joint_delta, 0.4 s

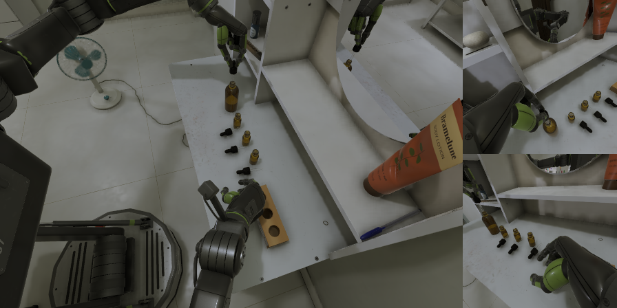R joints 71 32 -83 100 -118 37 -110, 499 55 55, -19 64 -74, 96 29 0, 17, tips 15 24 124, 15 69 125, 6 43 74, -10 40 66, -22 39 60. L joints 77 69 -59 86 93 -66 17, 551 369 183, 1 -35 -94, -100 6 -3, 0, tips 15 -40 123, 16 -55 125, 6 -45 63, -10 -42 56, -22 -42 51. Torso joints 279. Base. Camera 428 -161 594, 13 50 -86, 98 -19 4

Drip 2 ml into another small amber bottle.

Rt500500500i500500500m500500500r500500500l500500500 L454510494513498550493500t501489496i502511495m500500500r500501501l500500500 B500500500
